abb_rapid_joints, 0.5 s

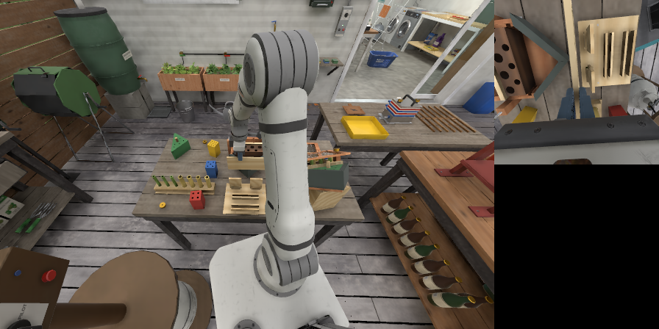R joints 0 23 116 0 41 108, 521 0 211, 0 1 -100, -95 32 0, 8. Torso joints 562. Base. Head -17 50. Camera -3 127 789, 62 -19 -76, -29 -96 0
MoveAbsJ [0.2,22.5,116.1,0.5,41.4,108.0], vmax, fine, tool0;
g_MoveTo 8.2;
Set_torso [562.1];
Set_base [0.0,0.0,0.0];
Set_head [-17.2,49.7];

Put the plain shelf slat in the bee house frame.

MoveAbsJ [4.4,35.3,93.0,0.2,51.6,103.9], vmax, fine, tool0;
g_MoveTo 0.0;
Set_base [0.1,0.0,0.0];
